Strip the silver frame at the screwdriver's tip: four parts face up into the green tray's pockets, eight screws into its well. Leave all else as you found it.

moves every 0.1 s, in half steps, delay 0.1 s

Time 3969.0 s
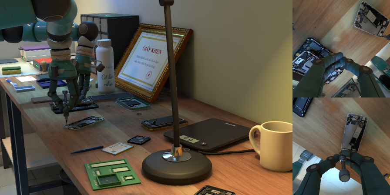C514 R434582547500600500598500482004t500489644i512510646m488511646e446502477 L438584589481595476467471410000t500505645i512497647m488495646e377529624

R499504496500390500500
R499504496500390500500e501506496
R502504498498390500500
R502504498498390500500
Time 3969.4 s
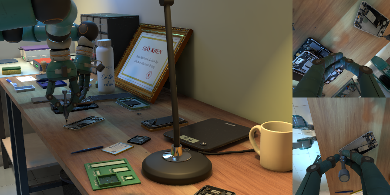C514 R434582547500600500581500559004t500489644i512510646m488511646e446503476 L438584589481595476467471410000t500505645i512497647m488495646e377529624

R502504498498390500500e501504496
R504504497500390500500
R504504497500390500500e500502500
R502504498498398500500
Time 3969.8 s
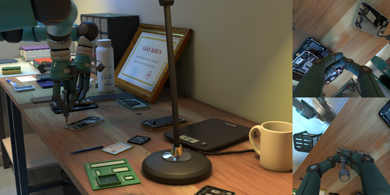C514 R435582546500600500513500599004t500489644i512510646m488511646e447504475 L438584589481595476467471410000t500505645i512497647m488495646e377529624

R502504500498436500500
hold
R500504498500496500500
R500504498
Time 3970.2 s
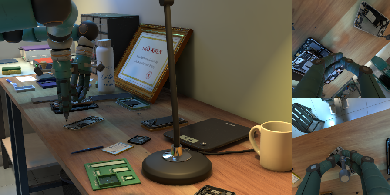C514 R435582546500600500475500597004t500489644i512510646m488511646e447504475 L438584589481595476467471410000t500505645i512497647m488495646e377529624

hold
hold
R500504500498496502500
R502504500498470502500
